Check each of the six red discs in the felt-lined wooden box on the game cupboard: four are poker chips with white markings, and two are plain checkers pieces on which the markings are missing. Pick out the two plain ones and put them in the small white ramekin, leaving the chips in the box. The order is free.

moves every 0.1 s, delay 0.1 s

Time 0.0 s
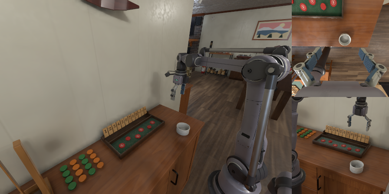C525 R552581422500600500568500573106

hold
R495503498
R486507496500499500500
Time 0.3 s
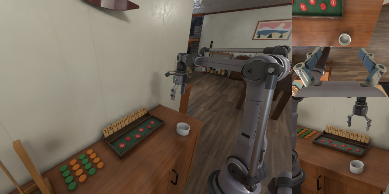C525 R551581421500600500568500573106

R475513492
R465518489500499500460
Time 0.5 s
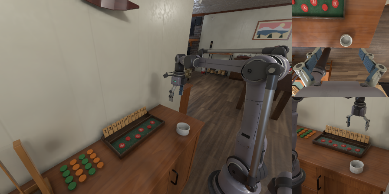C525 R544585419500600500567500574104

R458521487500498500460
R455522486500498500460
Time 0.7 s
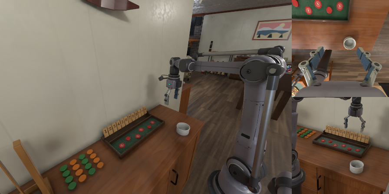C525 R537588417501600500566500575074

R454523486500498501469
R454523486
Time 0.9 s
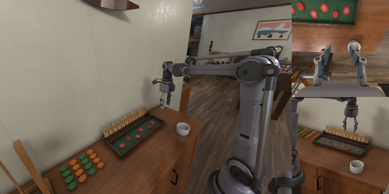C525 R524595414500600500565500576044

R455523486500498500500
R455523486500498500500
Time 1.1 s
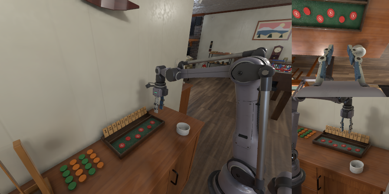C525 R517598411501600500564499577044

R454523486
R454522486500498501500
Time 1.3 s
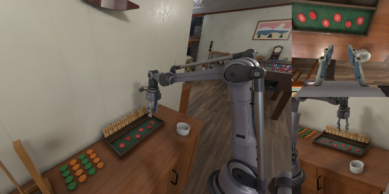C525 R507603408501600500564499577044

R455523486
R456524486500498501500
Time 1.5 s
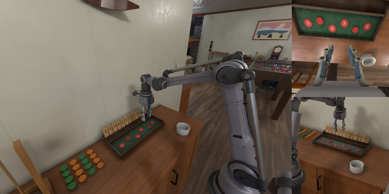C525 R495610405500600500562499578044

R456526486
R458529487500498500500
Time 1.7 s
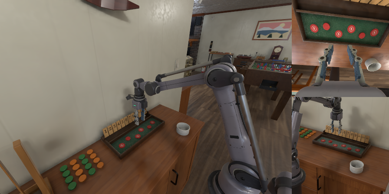C525 R488614403500600501561499579044

R463532489
R468535490
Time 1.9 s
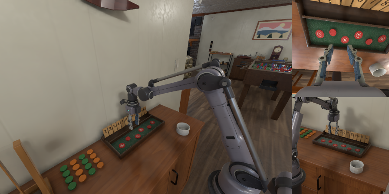C525 R479621400501600501560499580044

R477532493499499501500
R488526496
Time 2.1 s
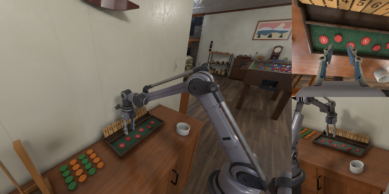C525 R474628398501600500560500580044

R496516498
R499506500
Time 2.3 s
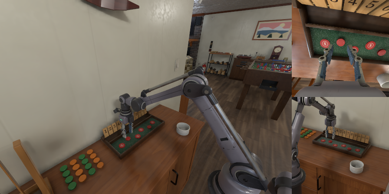C525 R473632398500600500560500580044

hold
R500500500
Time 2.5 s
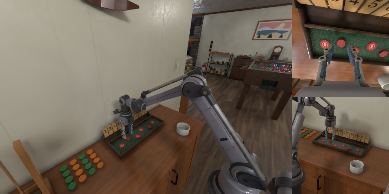C525 R473633398500600500560500580044

R500500500
R500504501
R500511503
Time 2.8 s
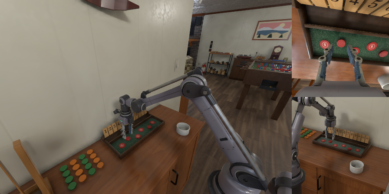C525 R473634398500600500560500580044

R500515503
R500516502
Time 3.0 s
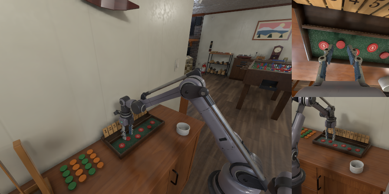C525 R473637399500600500560500580044

R500513501
R500508500
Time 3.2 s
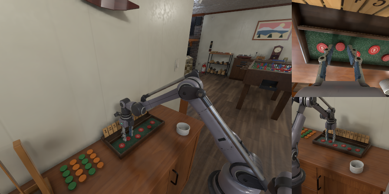C525 R473640399500600500560500580044

R500504500
hold
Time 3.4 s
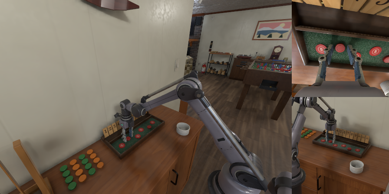C525 R473641399500600500560500580044

hold
R500500500501500500460
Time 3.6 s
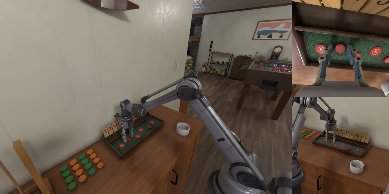C525 R473641399500600500560500580044

R500500500501500500460
R500500499500500500460
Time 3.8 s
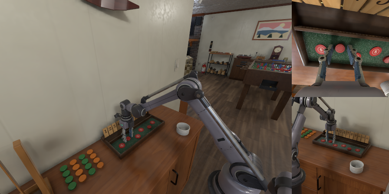C525 R473641399500600501560500580031

R500500500500500500469
hold
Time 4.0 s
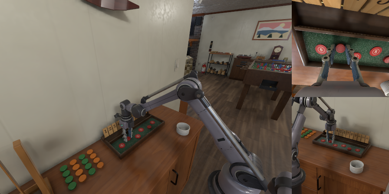C525 R473641399500600500560500580031

hold
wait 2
R500490500
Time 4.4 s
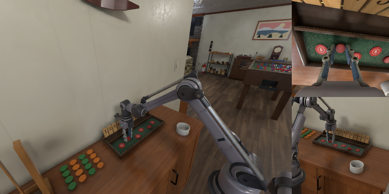C525 R473640399500600501560500580031

R501478500
R506467501
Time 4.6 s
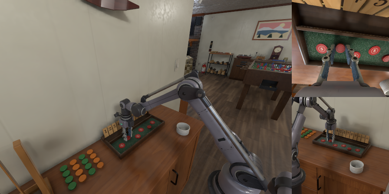C525 R473636399500600501560500580031

R515461503
R530468507
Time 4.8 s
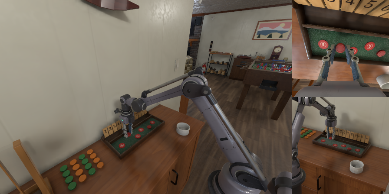C525 R477626400500600501560500580031

R543480510
R550491511
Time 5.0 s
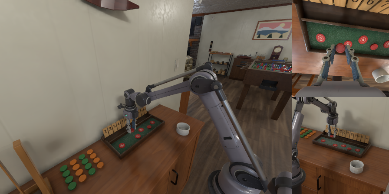C525 R485623402500600501560500580031

R552498511
R553500512
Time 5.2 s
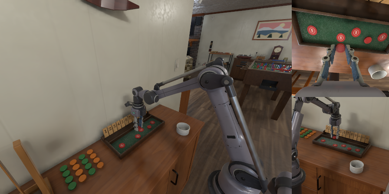C525 R496622404499600501560500580031

R552500512
R552500511
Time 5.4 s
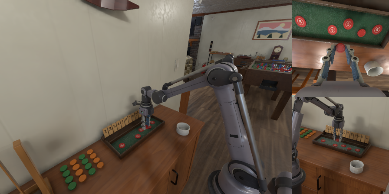C525 R507622407499600500560500580031

R552500511
R552500511500500499500
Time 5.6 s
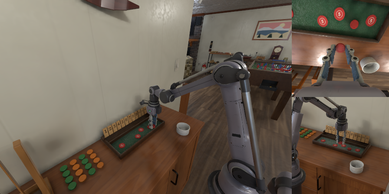C525 R519622409499600500560500580031

R552500512
R552500512
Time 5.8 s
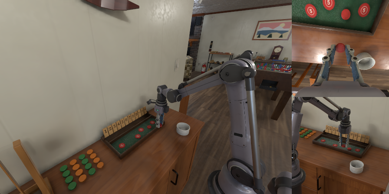C525 R530622411499600500560500580031

R552500511
R552500511
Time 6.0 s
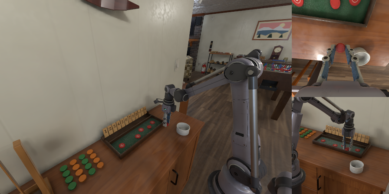C525 R544622414499600500560500580031

R551501512
R549504511
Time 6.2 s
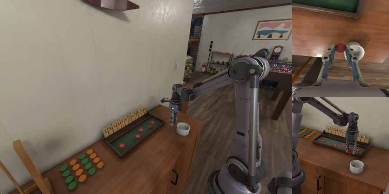C525 R552623416499600500560500580031

R545507510
R532511507
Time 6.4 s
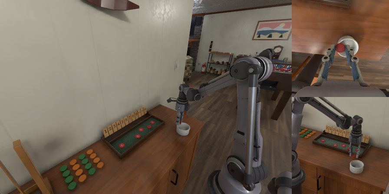C525 R562624418499600500560500580031

R518514504
R507510501
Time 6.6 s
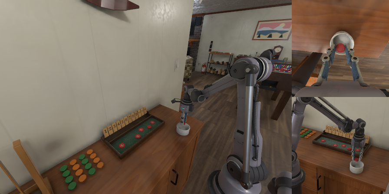C525 R567628419500600500560500580031

hold
R500500500
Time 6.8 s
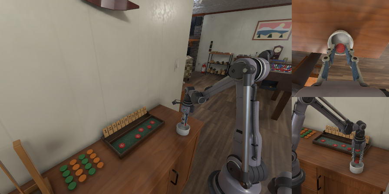C525 R567628419500600500560500580031

hold
R500501501
R499509501
R499518501
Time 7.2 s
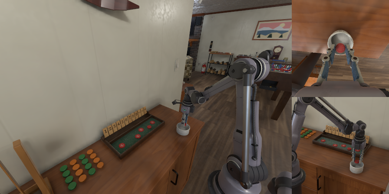C525 R567628419500600500560500580031

R500523500
R500524500
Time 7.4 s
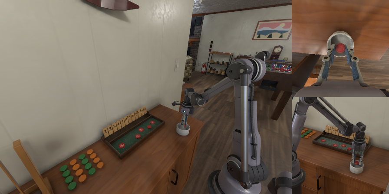C525 R567634419500600500560500580031

R500519500
R500513500
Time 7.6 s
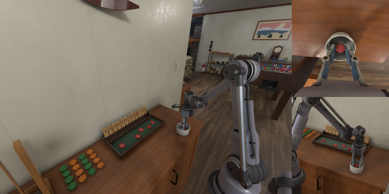C525 R567639419500600500560500580031

R500508500
R500504500500500500510
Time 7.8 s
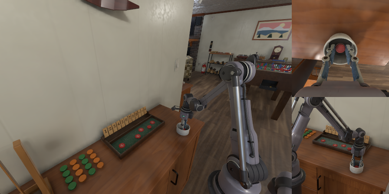C525 R567641419500600500560500580031

R500501500500500500506
hold
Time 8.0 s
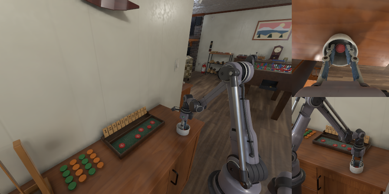C525 R567641419500600500560500580039

hold
hold
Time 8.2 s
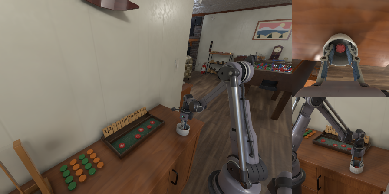C525 R567641419500600500560500580037

hold
R500489500
R499477500
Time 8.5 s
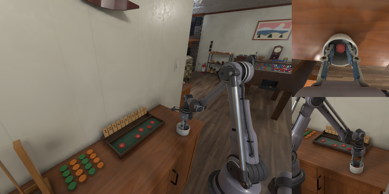C525 R567641419500600500560500580037

R497464500
R491457501500500500508
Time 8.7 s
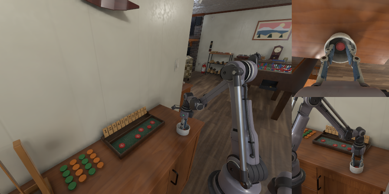C525 R566632419500600500560500580037

R474464504500499500500
R457478506
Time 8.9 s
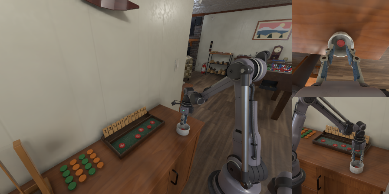C525 R564625420500600500560500580043

R447490507500499500500
R445498508500499500500
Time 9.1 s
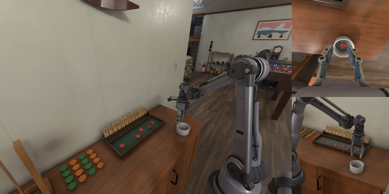C525 R554621421500600500559500581045

R444501508
R444502507500499501500
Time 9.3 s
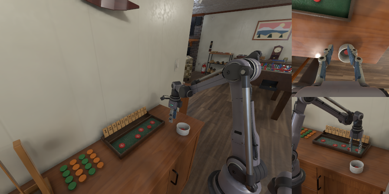C525 R542621423501600500558500581045

R444503508500498501500
R446506508
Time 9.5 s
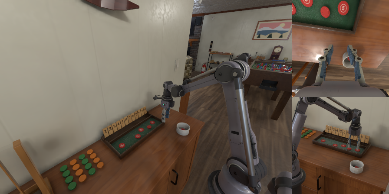C525 R527622425500600500557500582045

R450513507500499500500
R456520506
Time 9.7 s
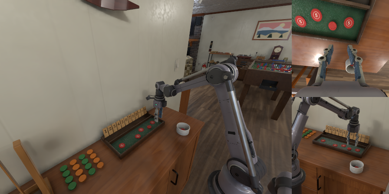C525 R518623426501600500557500582045

R472523504500499501500
R488521502
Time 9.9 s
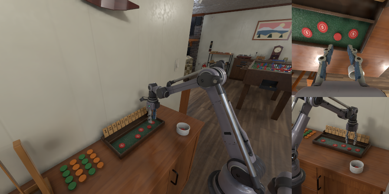C525 R509628428501600500556500583045

R497513500
hold
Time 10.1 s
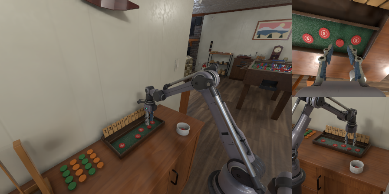C525 R508632428500600500556500583045

R500500500
hold
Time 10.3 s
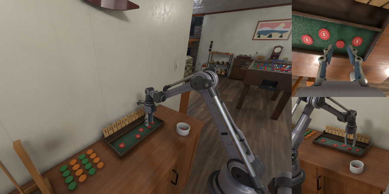C525 R508632428500600500556500583045

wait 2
R501507500
R501514499
